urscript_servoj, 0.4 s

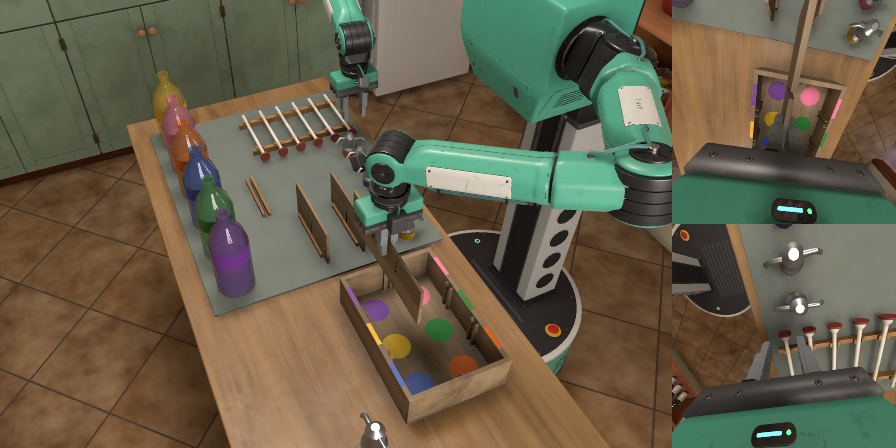R joints 98 55 -117 135 -102 73 -7, 392 -222 97, 0 -1 -100, 100 -3 0, 37. L joints 106 53 -110 104 -83 80 -43, 577 297 192, 0 0 -100, -100 3 0, 5. Torso joints 696. Base. Camera 979 984 1055, -28 -64 -71, -91 42 -2
servoj([1.7107, 0.9535, -2.0406, 2.3613, -1.7797, 1.2693, -0.1225]) # right
rq_move(170) # right
servoj([1.8487, 0.9288, -1.9223, 1.8207, -1.4414, 1.4037, -0.7443]) # left
rq_move(243) # left
set_torso([0.696])
set_base([0.000, 0.000, 0.0000])

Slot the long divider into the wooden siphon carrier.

servoj([1.7126, 0.9532, -2.0396, 2.3612, -1.7767, 1.2710, -0.1231]) # right
servoj([1.8626, 1.1008, -1.9567, 1.8477, -1.4782, 1.4164, -0.8812]) # left
rq_move(255) # left
set_torso([0.695])
